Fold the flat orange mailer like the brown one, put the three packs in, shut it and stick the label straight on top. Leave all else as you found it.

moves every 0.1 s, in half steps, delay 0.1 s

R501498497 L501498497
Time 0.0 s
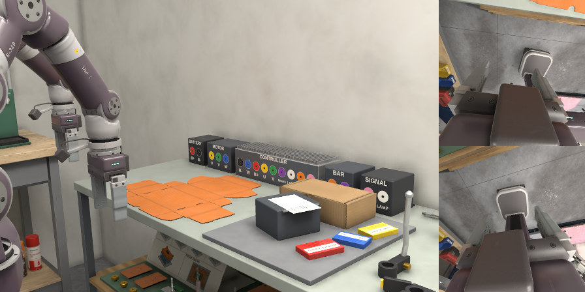C512 R435588499499600500557500418094e412482455 L384579599500600499557499418094e360487545

R500494496 L501492497
R498484497e500484500 L499482498e500484500
R499468498e501468502 L498466497e500466500
R499454498e500456500 L500454496e500456500
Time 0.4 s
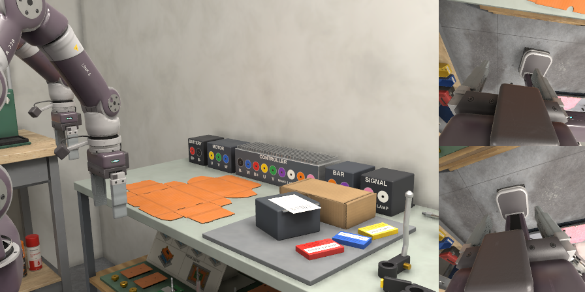C512 R435586499499600499557500418094e412481454 L384577599500600499557499418094e360486544

R500446496e497454495 L501444497e500454496
R501446497e497454495 L501446497e499456498
R501454497e500458500 L499454498e500458500
R499460498e501460502 L498460497e501460502
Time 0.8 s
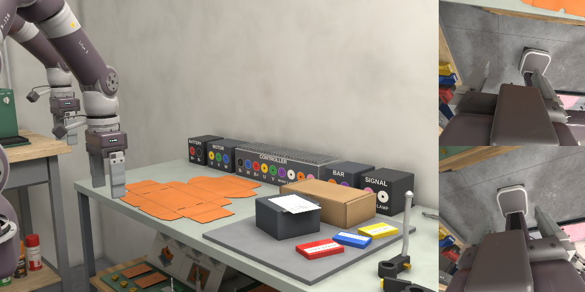C512 R435574499499600500557500418094e412469453 L384565599500600499557499418094e360474544

R499460498e501460502 L499458498e500460500
R499458498e500458500 L500456496e500460500
R500458496e500458500 L500458496e500458500
R500460496e501458502 L500460496e501458502
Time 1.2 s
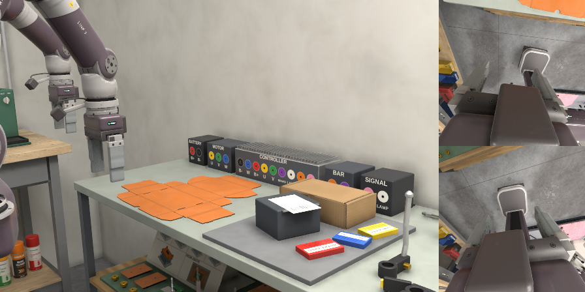C512 R435566499499600499557500418094e412462454 L384557599500600499557499418094e360468544

R501468497e504462507 L501466497e502460503
R499482498e504476507 L499480498e502474503
hold
hold
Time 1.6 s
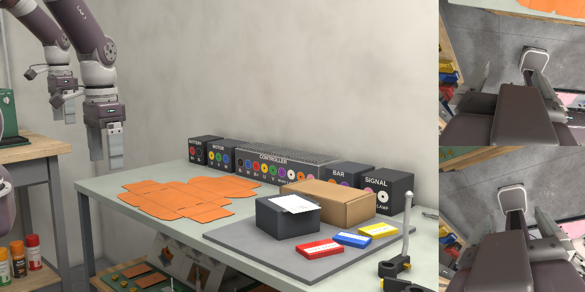C512 R435561499499600499557500418094e413455455 L384552600500600499557499418094e361460545

hold
hold
R500498496
B502502500
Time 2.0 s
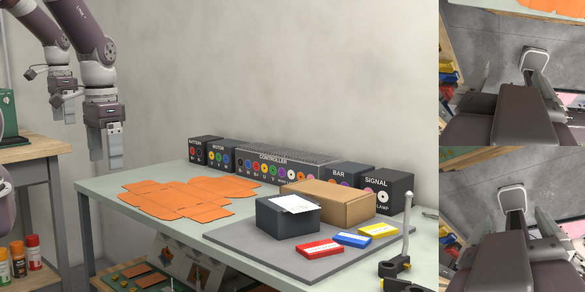C512 R435561499499600499557500418094e412455455 L384552599500600499557499418094e360460545

B508508500
B516517500
B524526500
B531533500
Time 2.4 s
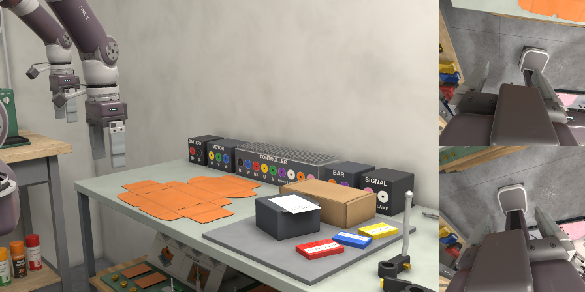C512 R436561504499600500557500418094e413455459 L384551604500600499557499418094e361460549

B537539500
B541544500
B544547500
B546548501
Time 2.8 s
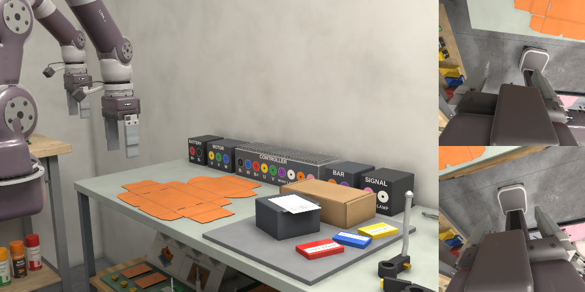C512 R440561532499600500557500418094e417455488 L389552633500600499557499418094e365460578

B546548501
B544547500
B541543500
B536539500
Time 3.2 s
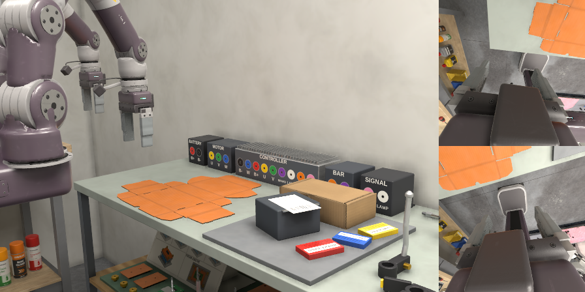C512 R443561557499600499557500418094e420455509 L392552658500600499557499418094e368460600

L499494491 B531533500
B524526500
B516517500
B508509500
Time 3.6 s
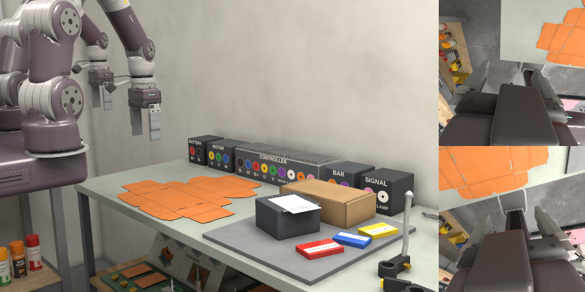C512 R446561575499600499557500418094e423455529 L395552676500600498557499418094e371460619

hold
hold
hold
hold
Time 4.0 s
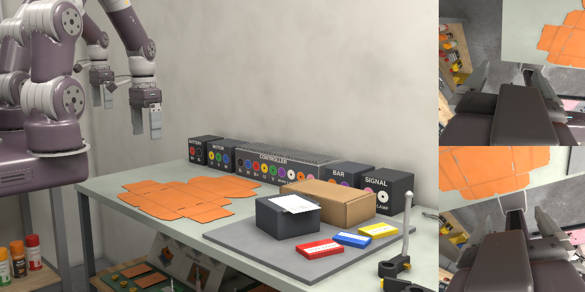C512 R446561576499600500557500418094e424455532 L395551676500600499557499418094e372460622

hold
hold
hold
hold
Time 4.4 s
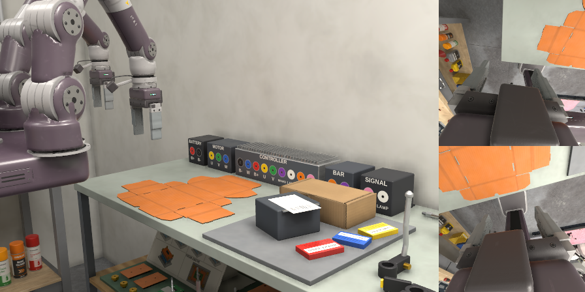C512 R446561577499600499557500418094e424455532 L395552677500600499557499418094e372460622

R535522500500474500460 L533526485500524500460
R571546506500450500460 L569556475500550500460
R590558509500440500460 L587570473500560500460
R590558509502438499460 L586570471502560499460
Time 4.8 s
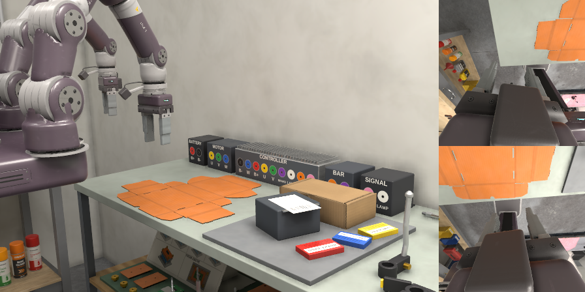C512 R458569578499600499578500438051e432460538 L406562673499600498532499405053e379464624

R586558506502438499460 L582568469502560499460
R584556503501440497489 L581566467502560499486
R584556503501438497500 L581566467501560497500
R586556506501438497500 L582568469501560497500
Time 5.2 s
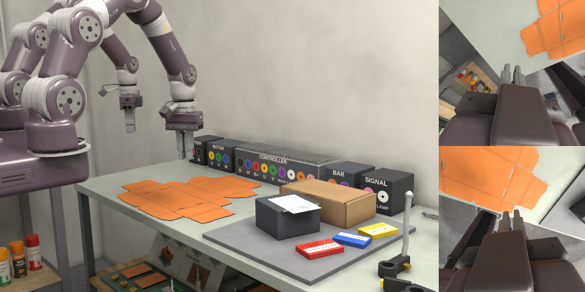C512 R476581579499600499598501479011e446471545 L423577667499600499488499401010e391473627

R587556508501438497500 L583570471501560497500
R587556508501438497500 L583570471502560499500
R586556506502440499500 L580568470502560499500
R583558506502440499500 L576570470501562497500
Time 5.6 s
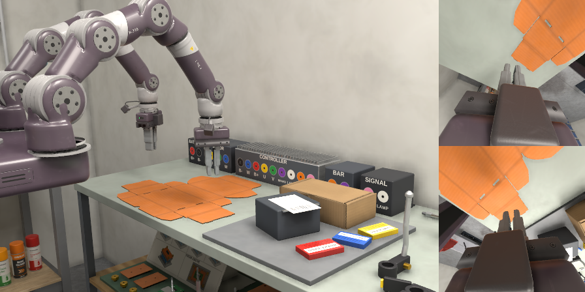C512 R492592581499600499598501518011e456482548 L438590661499600500452499412010e401482627

R564570506501438497500 L561580477501562497500
R542578503501442497500 L542584484501556497500
R520552502502464496500 L521556492501534497500
R506516499502486496500 L505520497501514497500
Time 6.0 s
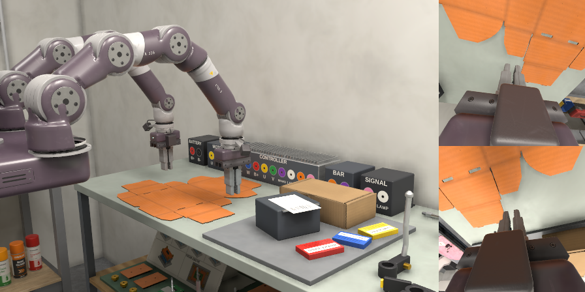C512 R504607581498600499583502556011e466499551 L450607657499600499421499439010e412497627

L498498497
hold
hold
R500500500
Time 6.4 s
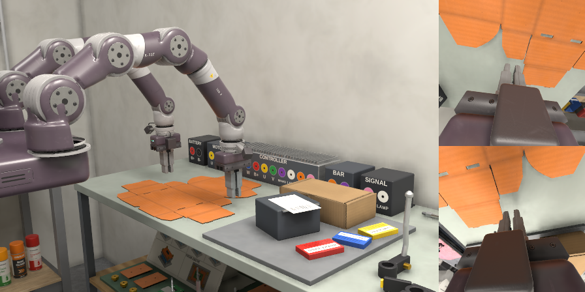C512 R504608581500600500581500559011e467500551 L450608656500600500419500442010e412499627

L501498502
hold
hold
hold
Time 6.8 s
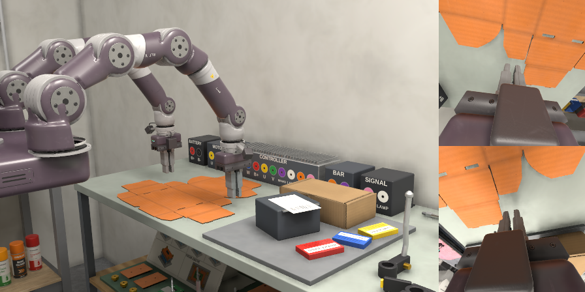C512 R505608582500600500581500559011e467500551 L450608657500600500419500442010e412499627

R494512506490494495500 L492510498510502508500
R491524512481488488500 L485522498519506516500
R489528516478486483500 L481528500523508519500
R488528514480488482500 L484526500520508518500
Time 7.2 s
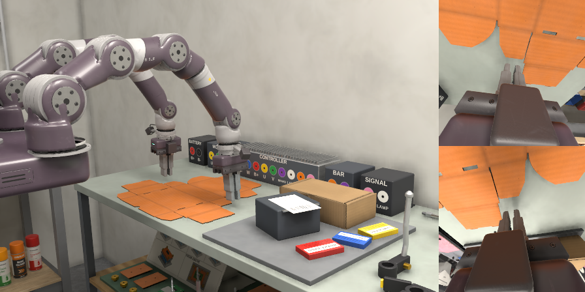C512 R504611583505599491578501563011e465503554 L448611657493599509417499444010e414501626

R491526508487492489500 L490524499513506511500
R495520503 L495520496
R497510499 L500510496
L501502497
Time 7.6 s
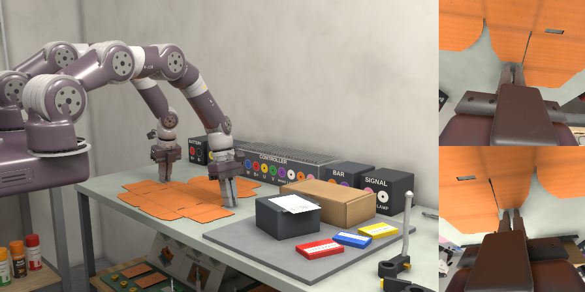C512 R502616585512598483575502567010e462510560 L447616657487598517415498447009e417505623

hold
hold
L502502496
R496502500 L503502493
R491502508 L507502489
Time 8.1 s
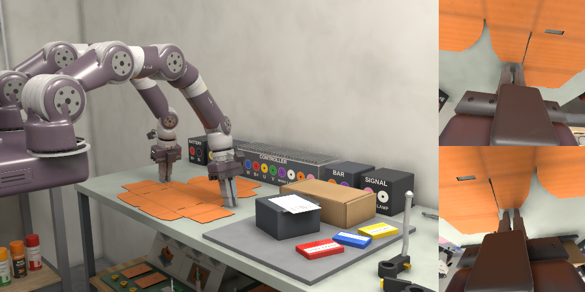C512 R502616585513598483575502567011e462510560 L447616657487598517415498447009e418506623

R487504513 L511502484
R489504509 L508504486
R491504505
L504504491
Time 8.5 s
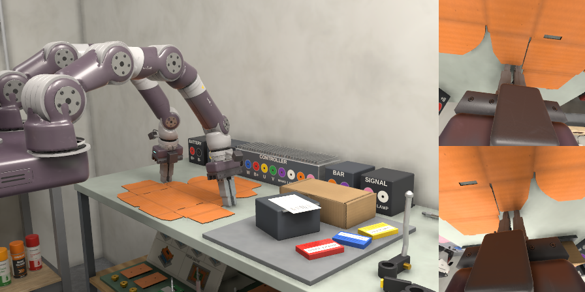C512 R501616586513598483575502566011e461510561 L448616656487597518416499446009e418506622

hold
L504502491
R491500505 L504500491
R491496505 L504494491
R493492504507500496500 L504490491502500492500
R491486505513498487500 L505486492508500486500
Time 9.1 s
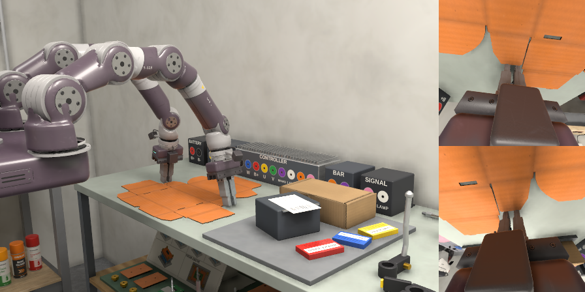C512 R501616586513598482575502566010e461510561 L448616656486597518416498446009e418506622

R491484505519498481500 L502486492514502477500
R490488503523500477500 L503488489517500471500
R489492505521514485500 L503490486511488475500
R489492505517524497500 L502492487500476484500
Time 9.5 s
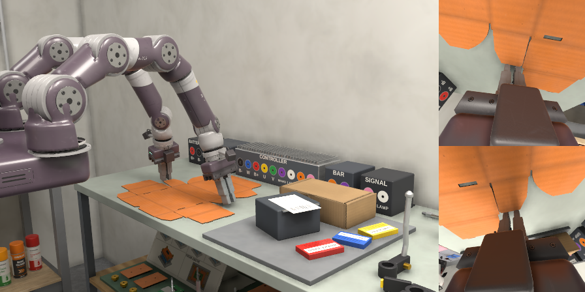C512 R501614586529596493575482564011e457502559 L448613655501596530418518446009e415499618

R491492508513520513500 L504492488486480492500
R491490508510508524500 L505490490475492497500
R490486511510500532500 L507488489467498499500
R489484513508498533500 L509488488467500499500
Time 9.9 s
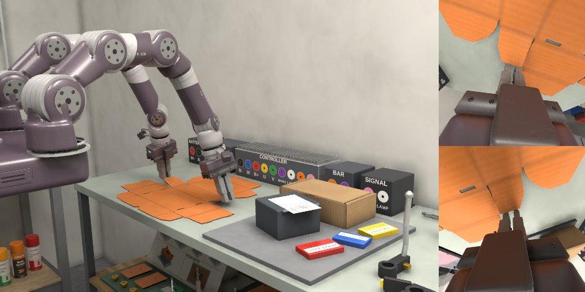C512 R500612586521598496583484554010e459501557 L448611655502597522425516436009e414497621

R484480519505498527500 L507492489478502499500
R480476524502498522500 L505498490490502499500
R473482533501494513500
R472488538500488504500
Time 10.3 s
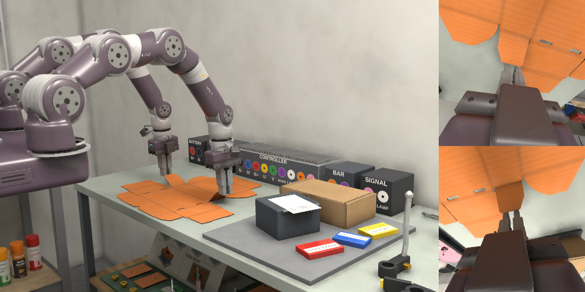C512 R498608590502600499584499555010e462500556 L449609653501600507424505435010e414497624

R464496545500490500500
R457508549
R460528545503500501500
R470540535503500501500
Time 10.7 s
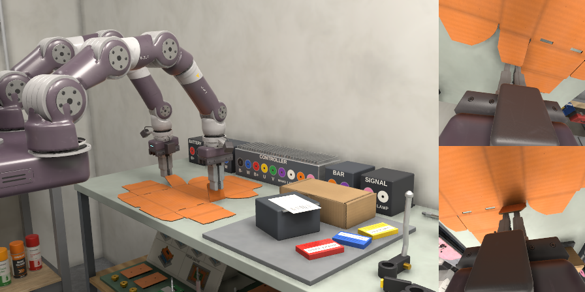C512 R491608600500600499580501560011e458502561 L449610653502600506425505435010e414497624

R482534520
R492520510 L501496497
R497510502 L505486490494500501500
R499506498 L514476480489500505500
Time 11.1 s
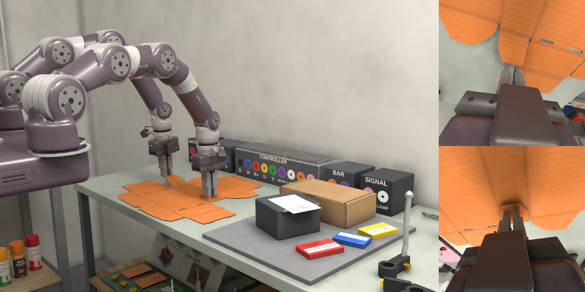C512 R487615605500600500580500560011e456509565 L449609653502600506425505435010e414497624

L524478467490508503500
L534486456497514502500
L542500446498510501500
L543514444
